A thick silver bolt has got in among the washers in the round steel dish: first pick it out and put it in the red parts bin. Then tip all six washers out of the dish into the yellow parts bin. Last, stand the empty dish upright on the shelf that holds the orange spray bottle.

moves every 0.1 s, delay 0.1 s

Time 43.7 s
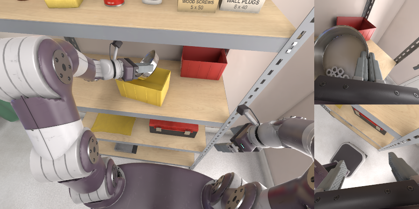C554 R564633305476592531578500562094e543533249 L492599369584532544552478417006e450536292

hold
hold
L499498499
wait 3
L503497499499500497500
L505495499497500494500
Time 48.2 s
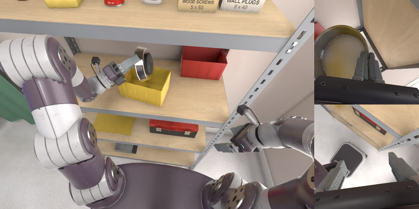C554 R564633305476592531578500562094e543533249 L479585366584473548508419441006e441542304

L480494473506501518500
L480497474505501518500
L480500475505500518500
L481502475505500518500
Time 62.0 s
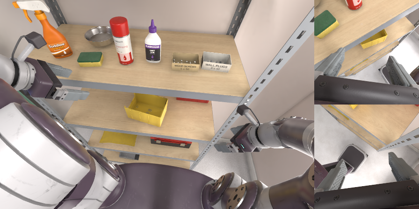C554 R564633305476592531578500562094e543533250 L435583330537576554566519427094e467533257

done
